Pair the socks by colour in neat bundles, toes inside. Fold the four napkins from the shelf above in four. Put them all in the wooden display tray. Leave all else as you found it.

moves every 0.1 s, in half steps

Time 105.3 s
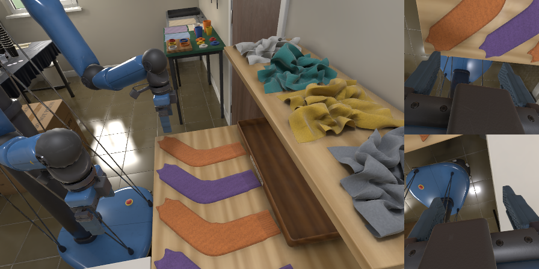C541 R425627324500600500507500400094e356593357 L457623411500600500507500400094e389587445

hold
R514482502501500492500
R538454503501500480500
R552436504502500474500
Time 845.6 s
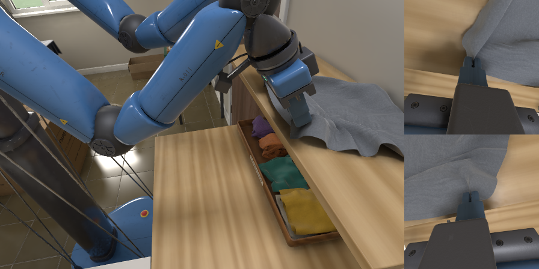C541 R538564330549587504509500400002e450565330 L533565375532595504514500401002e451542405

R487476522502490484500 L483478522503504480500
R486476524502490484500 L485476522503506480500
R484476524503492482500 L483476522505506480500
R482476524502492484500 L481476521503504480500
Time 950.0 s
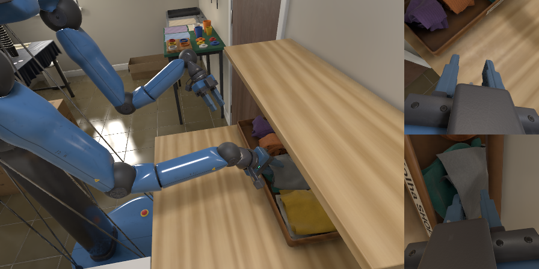C541 R554656378578559522557419516028e432617342 L505629441548575454430500428039e408620447

R492494497
R482488495
R479486495
R479486495
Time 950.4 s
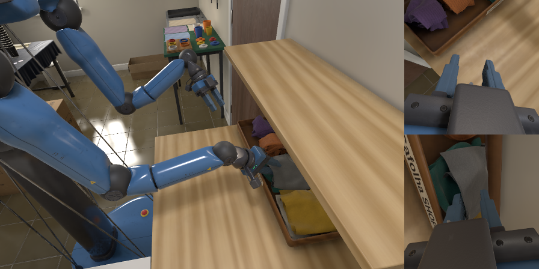C541 R550654377578559522557419516028e429618341 L505629441548575454430500428039e408620447

R479482495
R477482493
R475480492
R475482492
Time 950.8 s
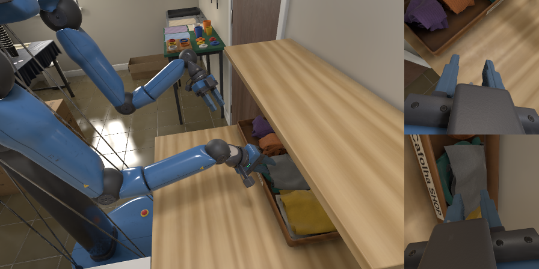C541 R545650376578559522557419516028e423620340 L505629441548575454430500428039e408620447

R486488496
R496496499
hold
R500500500
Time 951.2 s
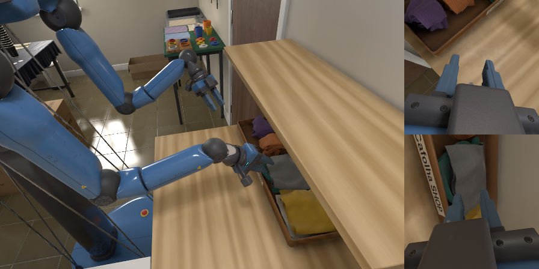C541 R544649376578559522557419516028e422620339 L505629441548575454430500428039e408620447

R498498498502500500505 L500500500500500500504
R493492495508506503500 L505498497500494500500
R487486490513514508511 L509496491500488502508
R484482488517516509500 L512496490499486504500
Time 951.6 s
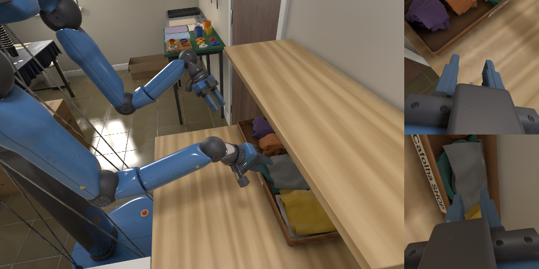C541 R542646374577560521560421506030e421620339 L507629439550575456435499424046e408620446

R484482486517518509516 L511496492502486502511
R484482488517518511500 L511496492502484502500
R484482488517516509506 L511496492501484504503
R484482488517516509500 L511496492501486504500
